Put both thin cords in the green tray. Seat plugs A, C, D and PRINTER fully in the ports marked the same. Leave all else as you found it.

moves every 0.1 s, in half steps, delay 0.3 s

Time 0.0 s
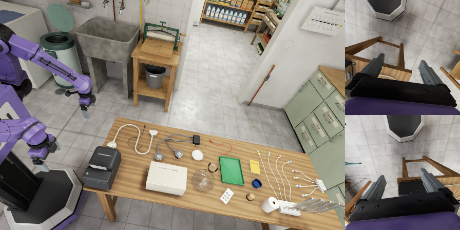C546 R393693346500600500500500600094e343595294 L404706435500600500501500600094e344595418

hold
R500498488500504500500e498502486
R500496470500508498500e495506466
R501494439499518496500e488512433
R500492407499528494500e484528391
R502488378497536492500e481554349
R501488360497542492500e480590315
R502486350497544492500e478626299
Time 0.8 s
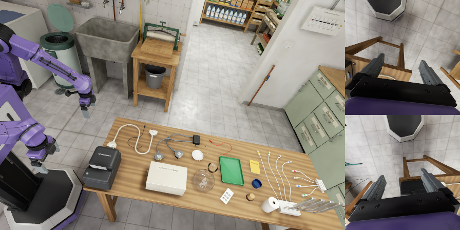C546 R393693343501600500504500600094e343596290 L404706436500600500501500600094e344595418

R503488344497546490500e472664302
R503486342495546491500e465692321
R503488342495548491500e461714350
R503486342493548491500e460722385
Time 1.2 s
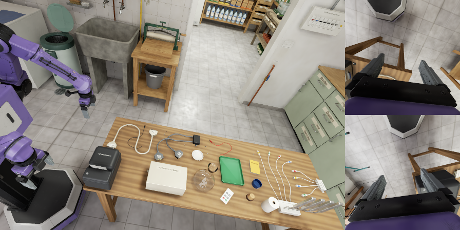C546 R393691324504600499523500597094e340606265 L404706435500600500501500600094e344595418

R503486342493548491500e462716421
R504486340491548493500
R504486338491548493500e464668475
R502486338491548493500e460628492
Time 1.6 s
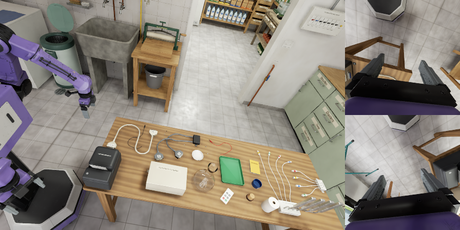C546 R393688301508600497545499589094e334636239 L404706435500600500501500600094e344595418

R502486338489548494500e455588499
R500486340489548494500e452554501
R499484346489546496500e454526501
R499486369491538495500e462512502
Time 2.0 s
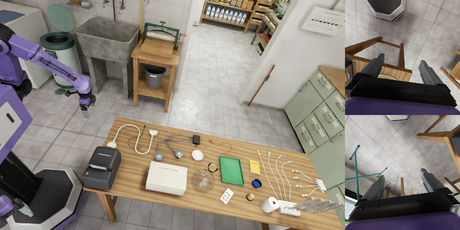C546 R394686278511599492565499576094e328665233 L404706435500600500501500600094e344595418

R498488395493530497500e470500500
R500492429493520497500e480496501
R498494460496512499500
hold
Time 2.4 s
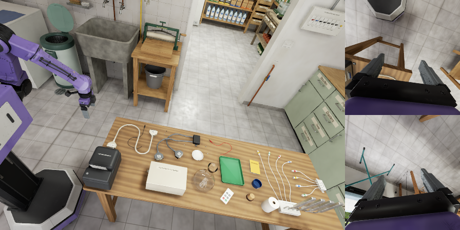C546 R394684255511598486581500559094e321672233 L404706435500600500501500600094e344595418

R499498494
hold
hold
hold
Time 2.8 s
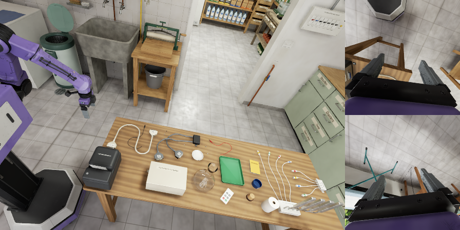C546 R394683246511598483586500551094e319671233 L404706435500600500501500600094e344595418

B500500505
B501500513
B501500523
R502500502 L500500502 B501500532
B501500541
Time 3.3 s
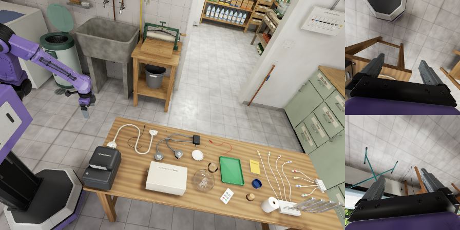C546 R395683246511598482586500552094e319671234 L403706436500600500500500600094e344595418

L498500502 B502500550
R502498502 L498500502 B503500557
B503500564
R503500504 B503500570
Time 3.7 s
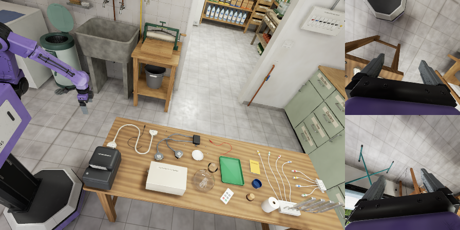C546 R406683255512598483580500559094e330671235 L397706445500600500491500600094e340595421

L498500502 B503500576
B503500580
B503500584
B504500587
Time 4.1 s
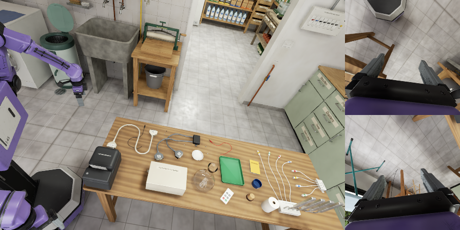C546 R426683275515598486568500573094e354671241 L383706460500600500473500596094e332595426

R500498502 B504500590
B504500591
B504500590
L498500500 B504500589
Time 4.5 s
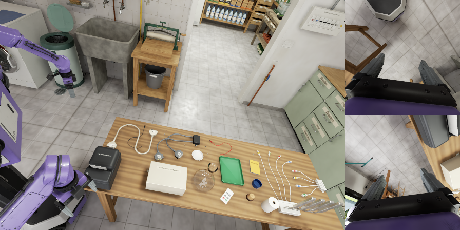C546 R446683306518598490550500587094e383671256 L360706476500600500451500587094e319595431

B503500587
B503500584
R500500498 B503500580
B504500575
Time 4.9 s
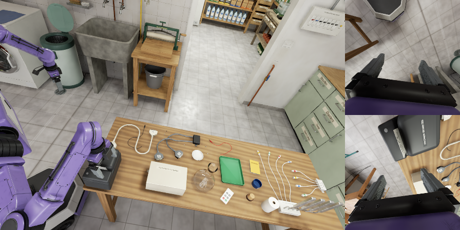C546 R458683343520598494527500596094e410671278 L333706486500600500431500572094e304595432

B503500570
B503500562
R500500498 B502500555
B502500547
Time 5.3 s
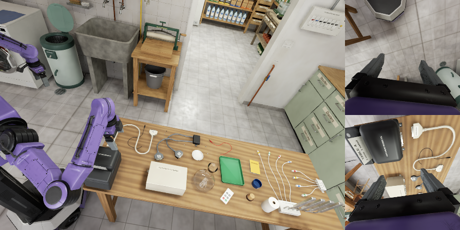C546 R461683377521598499505500600094e428671304 L308706489500600500417500556094e291595430

L502500500 B502500539
R500500498 B502500530
R500500498 B501500521
L502500500 B500500512
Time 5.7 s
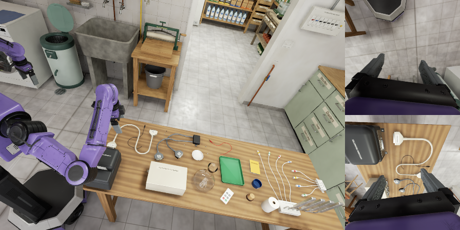C546 R459683399521598502490500600094e438671324 L291706488500600500410500543094e282595427

R501500496 L502498498 B502500504
L502498498 B507500500
R502500498 B514500499
B522500500
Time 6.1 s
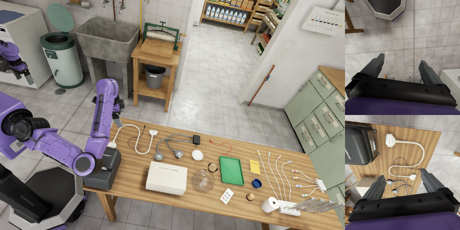C546 R457683407521598503485500599094e440671333 L285706487500600500407500538094e279595426

B529500501
B537500502
B544500502
B550500501
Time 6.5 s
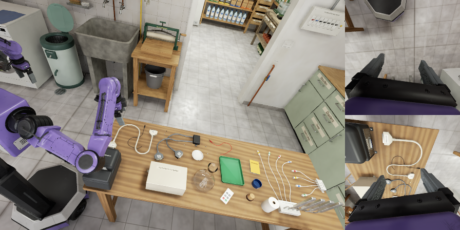C546 R460683412521598503485500599094e442671337 L288706493500600500408500538094e281595430

B556500501
B561500502
B566500502
B570500502
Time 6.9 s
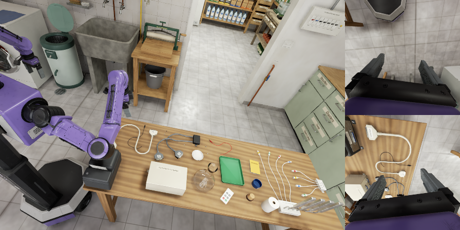C546 R466683429521598503485500599094e448671352 L294706509500600500407500538094e287595445

B574500501
B577500502
B578500501
B579500502
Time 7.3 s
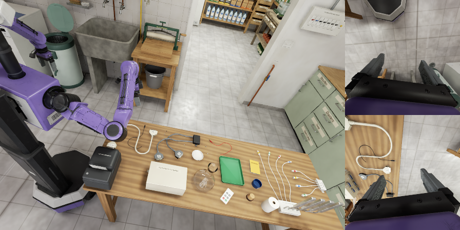C546 R476683454521598503484500599094e458671377 L304706534500600500407500538094e296595469

B579500501
B579500502
B577500501
B575500502
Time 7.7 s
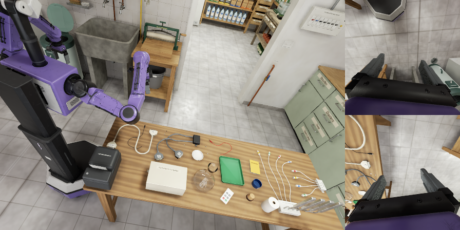C546 R488683484521598503484500599094e470671406 L315706563500600500407500537094e308595497

B572500501
B568500501
B564500501
B559500502
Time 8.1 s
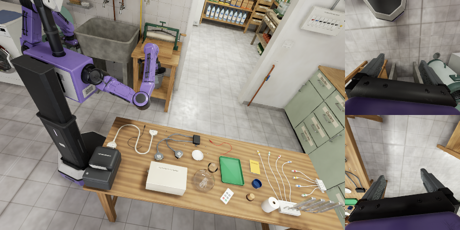C546 R499683513521598503484500599094e482671435 L326706591500600500407500537094e319595526

B553500501
B547500501
B541500501
B534500501
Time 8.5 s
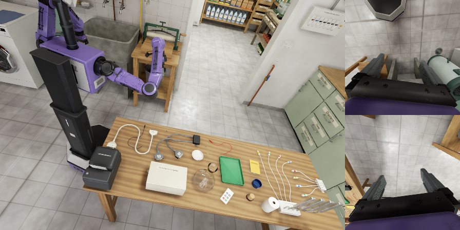C546 R508683537521598503483500599094e491671460 L335706615500600500407500537094e328595550

B526500500
B518500500
B510500500
B504500498
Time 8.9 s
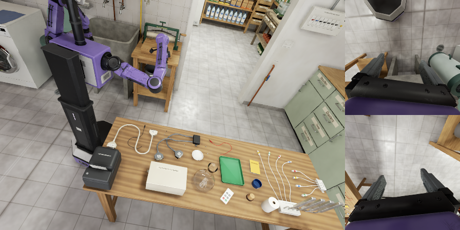C546 R514684552520598503483500599094e498671476 L340706629500600500407500536094e334595566

B503500492
B505500484
B508500475
R502502502 L505502503 B511500467
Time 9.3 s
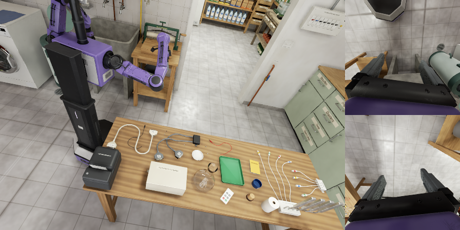C546 R515683555521598503483500599094e500671481 L342706633500600500407500536094e336595571

B515500458
B518500451
B521499444
R502500500 B523499437
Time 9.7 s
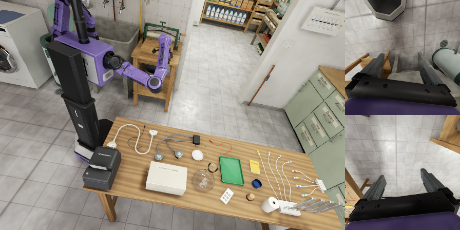C546 R519683548521598502490500600094e498671476 L351706638500600500410500543094e340595575

R502500498 B525499430
L502500500 B527498426
L502498500 B529498420
B530498417
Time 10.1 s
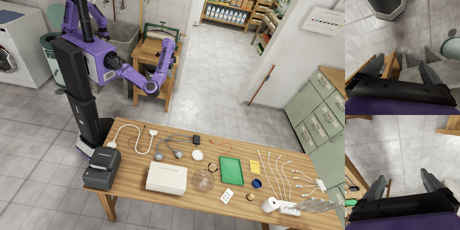C546 R525683531521598499506500600094e494671464 L375706647500600500418500557094e353595586

B531498415
B533497411
R500500498500502500500 B534497409
B533497409
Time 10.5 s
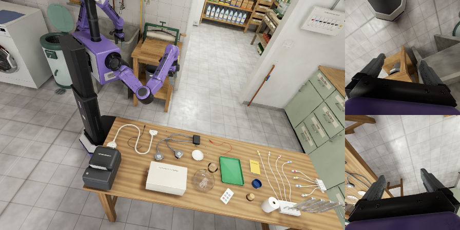C546 R530683506520598494528500596094e485672448 L409706653500600500432500574094e374595598

B533497411
B532497411
B532497414
B531497417
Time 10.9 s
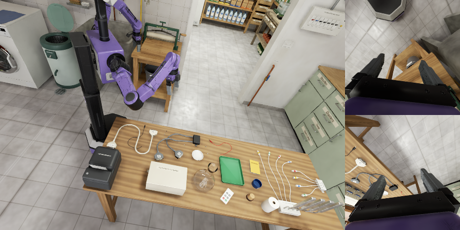C546 R529683478518598489552500585094e470672434 L448706650500600500453500588094e400595606

B530498421
B528498425
B525498430
B523498435
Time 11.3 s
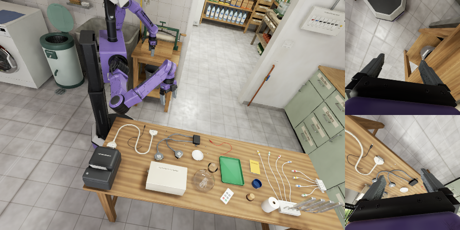C546 R521683452515598485571500570094e453672423 L484706639500600500475500597094e427595607

R498500500 B521498442
R500500502 L498500500 B519499450
B516499457
L498500502 B513499465
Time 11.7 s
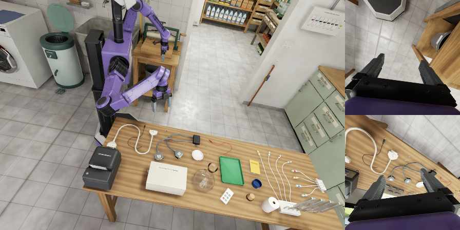C546 R510683434512598483583500556094e438672418 L510706624500600500494500600094e449595604

R500498502500498500500 B510499472
B506499482
R500498502 L498500502 B503499491
hold
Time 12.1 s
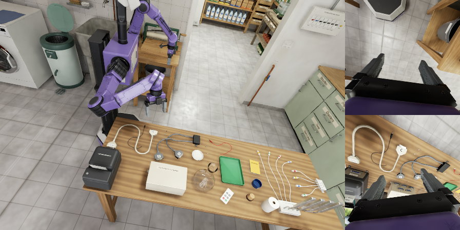C546 R503683424509598481589500546094e428671416 L524706612500600500506500600094e462595599

L499500504
R500500502 L498500502
hold
hold
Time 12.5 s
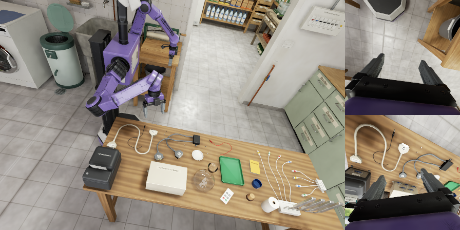C546 R501683422509598481590500545094e426671416 L526706610500600500508500600094e465595598

hold
hold
R487508496502504500460 B500500500
R472520488504510501460
R450538475509518503460e441526513
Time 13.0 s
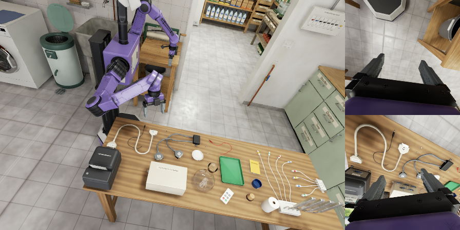C546 R501683422509598481590500544094e426671416 L526706610500600500508500600094e465595598

R428554466513524504500e418532522
R411568457515532504500e402532533
R400574452517536504500e389530543
R393578449517538506500e386526551
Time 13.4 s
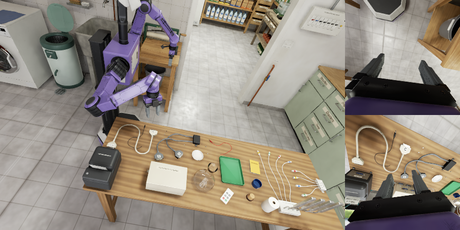C546 R498686421508598483591499541050e423674416 L526706610500600500508500600094e465595598

R391580450517538506500e389514557
R398584451517536506500e400518560
R406586455515532504500
R426590465511526504500
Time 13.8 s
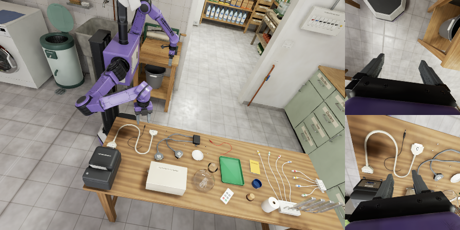C546 R485696414504599490597498525050e407679422 L526706610500600500508500600094e465595598

R446588476509520503500
R468580487
R485566492e485526522
R493544497e490512514
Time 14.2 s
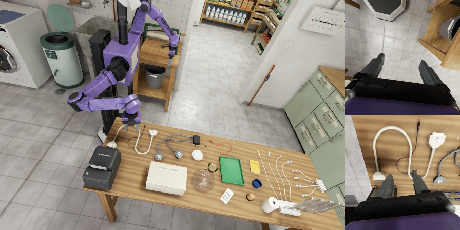C546 R470709407501600498600499508050e394682430 L526706610500600500508500600094e465595598

R498524498
hold
hold
hold
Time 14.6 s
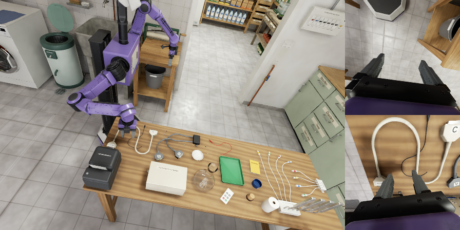C546 R466720405500600500600500503050e391687435 L526706610500600500508500600094e465595598

hold
R500510500500500500472
R498522500500498500500
R498536498
R498546498
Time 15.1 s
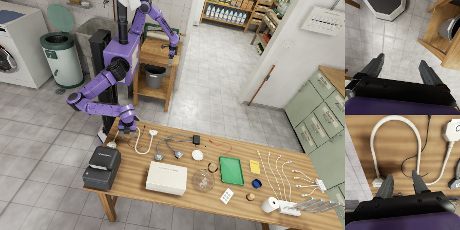C546 R466721405500600500600500503050e391687435 L526706610500600500508500600094e465595598

R498546498500498500500
R498540500e502528514
R500532500e501520510
R500524500e499510506
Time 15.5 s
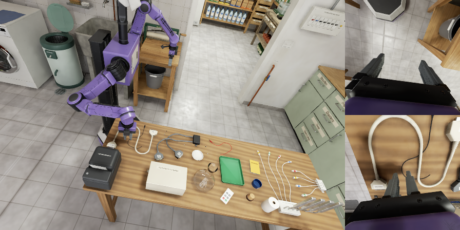C546 R466725405500600500600500503022e390689436 L526706610500600500508500600094e465595598

R500518500e496500503
R500514500e494490499
R500512500
R500510500
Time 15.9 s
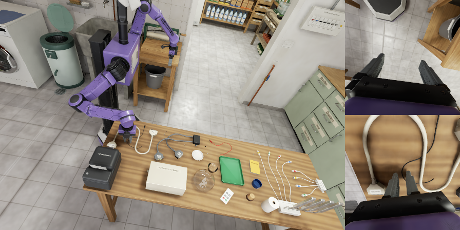C546 R466731405500600500600500504022e391693438 L526706610500600500508500600094e465595598

hold
hold
hold
R500500500500500500478
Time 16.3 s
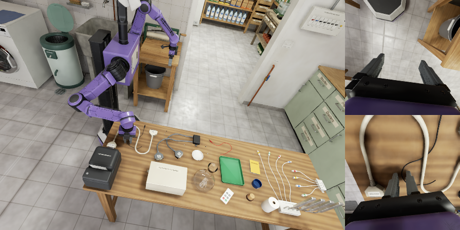C546 R466733405500600500600500504022e390692438 L526706610500600500508500600094e465595598

hold
hold
hold
hold
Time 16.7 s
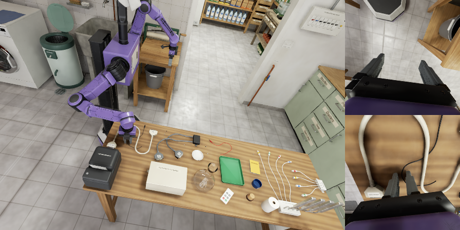C546 R466733405500600500600500504018e390692438 L526706610500600500508500600094e465595598

hold
R500500500500500500516
hold
hold
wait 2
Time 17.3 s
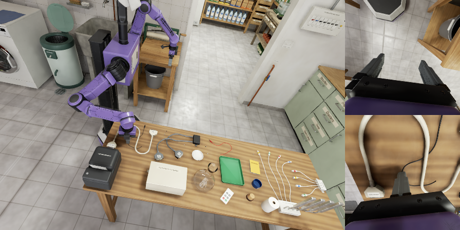C546 R466733405500600500600500504000e390692438 L526706610500600500508500600094e465595598

R500504500
R500506502
R500508502
hold
hold
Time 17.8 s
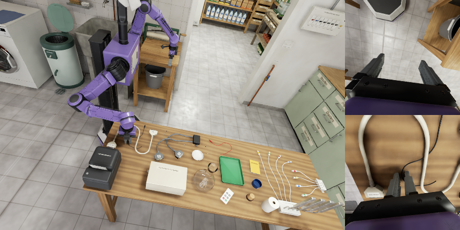C546 R466734405500600500600500504016e390692438 L526706610500600500508500600094e465595598

hold
R498502500500500500484
hold
hold
hold
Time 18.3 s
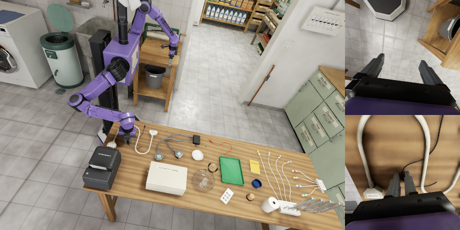C546 R466734405500600500600500504016e390692438 L526706610500600500508500600094e465595598

hold
hold
R500484500
R500466500
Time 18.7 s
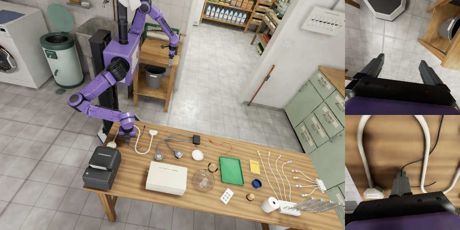C546 R466734405500600500600500504001e390692438 L526706610500600500508500600094e465595598

R500440500500498500500e500468484
R500422500e501460480
R500402500500494500500e504448475
R500390500500492500500e504438473
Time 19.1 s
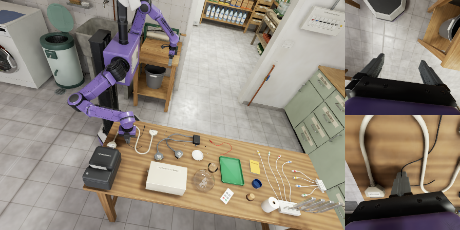C546 R466732405500600500600500504001e390691438 L526706610500600500508500600094e465595598

R502376500500490500500e506428471
R502368502500488502500e506422471
R502362502500488502500e514418470
R504362501500486502500
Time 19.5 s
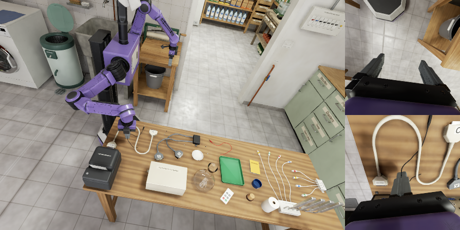C546 R466718405500600500600500507001e390685435 L526706610500600500508500600094e465595598

R512364498500484500500
R527372494500484500500e532400471 Le500500498
R559396487500484500500e557416461
R592426480500484500500e589438448
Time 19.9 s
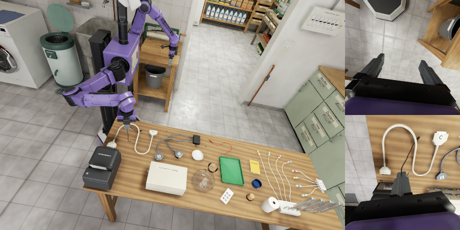C546 R466697405500600500599500513001e391673430 L526706610500600500508500600094e465595598

R617458472502484500500
R631480468502484500500
R636494465500486500500
R636498465498486500500
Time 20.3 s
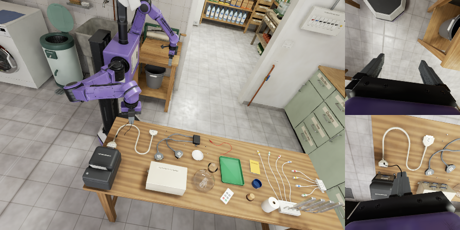C546 R474682403500600500598500521001e398660425 L526706611500600500508500600094e465595598

R637498467498486500500
R637500467498486500500
R633500468498486500500
R625500469498488498500
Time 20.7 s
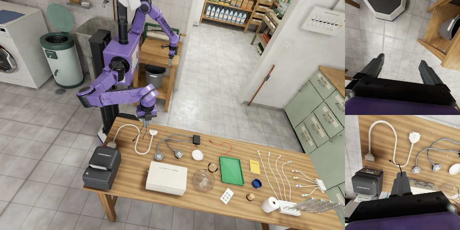C546 R494680398499600501596500529001e417658417 L526706610500600500508500600094e465595598

R603498474498490498500e610500508 Le498500500
R578496480498492498500e582494510
R549496489e548488509
hold
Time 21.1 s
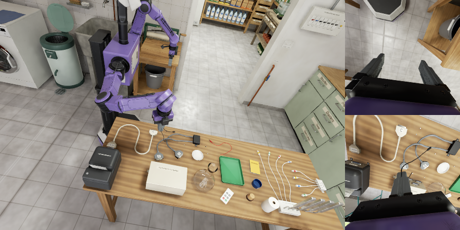C546 R513680393499600501593501536001e439661415 L526706610500600500508500600094e465595598

hold
hold
hold
hold
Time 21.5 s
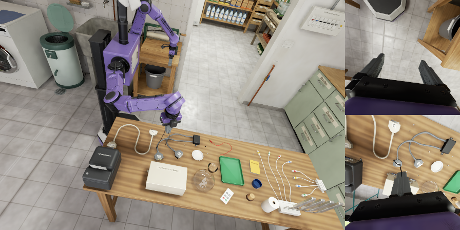C546 R521680391499600501592500538001e449660416 L526706610500600500508500600094e465595598

hold
hold
B502500500
B508500500
